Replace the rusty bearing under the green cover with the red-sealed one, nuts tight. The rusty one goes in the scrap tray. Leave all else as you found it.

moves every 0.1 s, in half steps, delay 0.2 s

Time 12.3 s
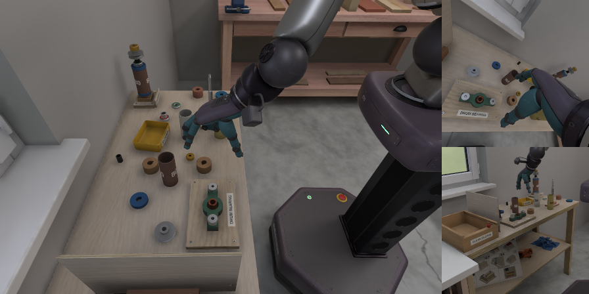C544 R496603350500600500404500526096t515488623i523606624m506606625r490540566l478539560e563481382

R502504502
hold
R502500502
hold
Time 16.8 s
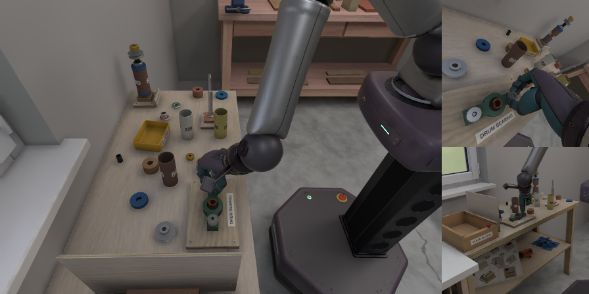C544 R495634348500600500430500572015t515531624i524561625m507562625r490540561l479540555e538506369

R500498502498392500500
R502498502498370500500r500501497l500501498
R502498502500368500500t504534485i497485494m499482492e515492607
R504498501500400500500t505538481i497483493m499481490
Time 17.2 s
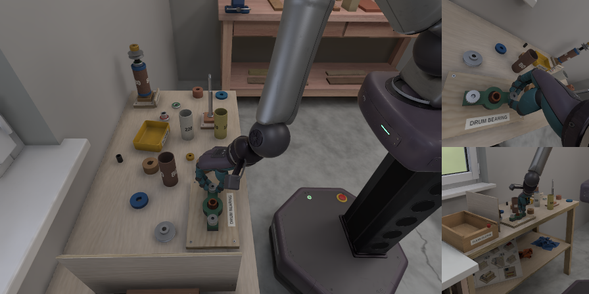C544 R495634348500600500404500529015t515530624i524560625m507561625r490540558l479540553e540503376

R504498501500440500500t506542478i496481492m498479489r500501499l500501499
Ri496481492m496478488
Rt506536483i496484494m494480490r500501499
Rt507538481i497481492m499478489r499501499
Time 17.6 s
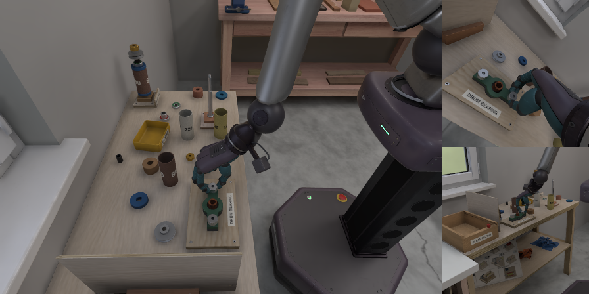C544 R496634348500600500401500485015t514531624i523560625m506562626r490541557l478541551e542503387

Rt505532486i498484494m502483492
Rt502529488i499484494m504487494r500502499
R502498500t500515495i500492497m502494497r500501500
R498498492t499501500i499500500m499499500r500499500
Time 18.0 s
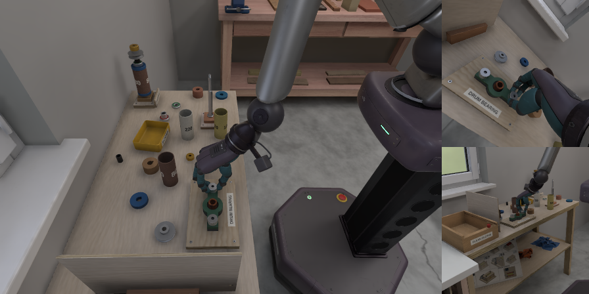C544 R495634348500600500401500484014t518531624i523561625m504559625r490542556l478542551e542503388

R496496480t499498500i499502500m497501500
R489494468t500497500i499504500m499503500
R484494473t500492499i500511500m498511499r500500502l500499501
R477494497500504502500t500492499i501509500m501512499r500499504l500500503
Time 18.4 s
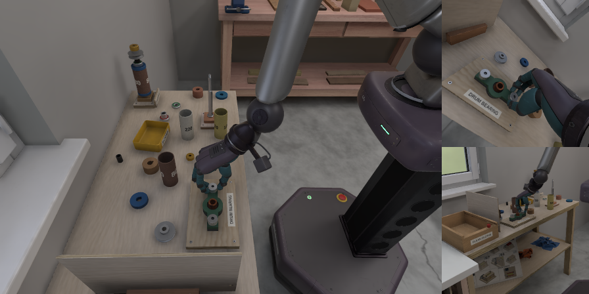C544 R495634346500600500401500485021t516527624i522563625m502562626r490541556l478542551e541503386

R477496519500506502500t499494500m503508500l500499503
R485498528500506500500t499499501r500499506l501498506
R493498524500506500500m503500501
R494498522500506500500t495504500r500500504l500500503
